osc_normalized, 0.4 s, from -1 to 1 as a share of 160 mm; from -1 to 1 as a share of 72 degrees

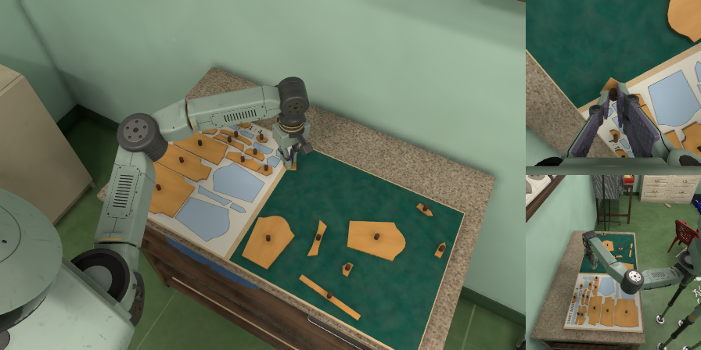R 797 -58 87, 0 0 -100, -91 41 -1, 11. Base. Camera 209 -412 1042, 44 33 -84, 59 -81 -2

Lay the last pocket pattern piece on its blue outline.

[0.065, 0.357, -0.073, -0.001, 0.003, -0.304, 1.00, 0.000, 0.000, 0.000]
